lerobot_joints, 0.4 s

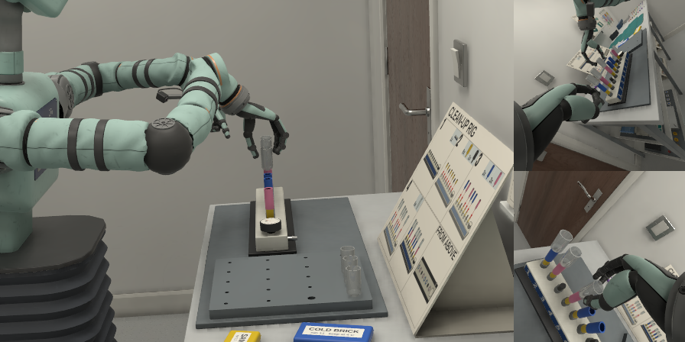R joints 87 29 -56 96 81 -104 93, 539 44 164, 7 2 -100, 95 31 7, 31, tips 13 17 105, 20 61 106, 5 61 105. L joints 9 89 4 122 122 -53 -8, 429 288 145, 17 -20 -97, -62 74 -26, 0, tips 28 -65 80, 24 -92 102, 5 -34 53. Torso joints 238. Base. Camera 549 -1659 576, -2 97 -26, 100 0 -7
{"right_j1.pos": 87.0, "right_j2.pos": 29.3, "right_j3.pos": -55.9, "right_j4.pos": 96.4, "right_j5.pos": 81.0, "right_j6.pos": -103.9, "right_j7.pos": 93.0, "right_grip.pos": 39, "right_thumb_x.pos": 12.8, "right_thumb_y.pos": 17.0, "right_thumb_z.pos": 105.0, "right_index_x.pos": 19.8, "right_index_y.pos": 61.1, "right_index_z.pos": 105.7, "right_middle_x.pos": 5.2, "right_middle_y.pos": 61.1, "right_middle_z.pos": 105.3, "left_j1.pos": 9.2, "left_j2.pos": 88.6, "left_j3.pos": 3.5, "left_j4.pos": 122.1, "left_j5.pos": 122.1, "left_j6.pos": -52.6, "left_j7.pos": -7.8, "left_grip.pos": 0, "left_thumb_x.pos": 27.7, "left_thumb_y.pos": -65.5, "left_thumb_z.pos": 79.6, "left_index_x.pos": 24.2, "left_index_y.pos": -92.2, "left_index_z.pos": 102.1, "left_middle_x.pos": 4.5, "left_middle_y.pos": -33.6, "left_middle_z.pos": 53.5, "t1.pos": 238.0, "forward.pos": 0.0, "left.pos": 0.0, "turn_left.pos": 0.0}

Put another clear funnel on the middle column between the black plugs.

{"right_j1.pos": 88.5, "right_j2.pos": 32.7, "right_j3.pos": -53.6, "right_j4.pos": 96.6, "right_j5.pos": 85.1, "right_j6.pos": -104.9, "right_j7.pos": 90.8, "right_grip.pos": 54, "right_thumb_x.pos": 13.1, "right_thumb_y.pos": 10.6, "right_thumb_z.pos": 104.9, "right_index_x.pos": 19.8, "right_index_y.pos": 66.8, "right_index_z.pos": 105.7, "right_middle_x.pos": 5.2, "right_middle_y.pos": 67.3, "right_middle_z.pos": 105.3, "left_j1.pos": 9.4, "left_j2.pos": 88.7, "left_j3.pos": 3.4, "left_j4.pos": 122.1, "left_j5.pos": 122.0, "left_j6.pos": -52.6, "left_j7.pos": -7.6, "left_grip.pos": 0, "left_thumb_x.pos": 27.8, "left_thumb_y.pos": -66.4, "left_thumb_z.pos": 79.3, "left_index_x.pos": 24.4, "left_index_y.pos": -92.1, "left_index_z.pos": 102.0, "left_middle_x.pos": 4.5, "left_middle_y.pos": -34.1, "left_middle_z.pos": 53.2, "t1.pos": 238.0, "forward.pos": 0.0, "left.pos": 0.0, "turn_left.pos": 0.0}
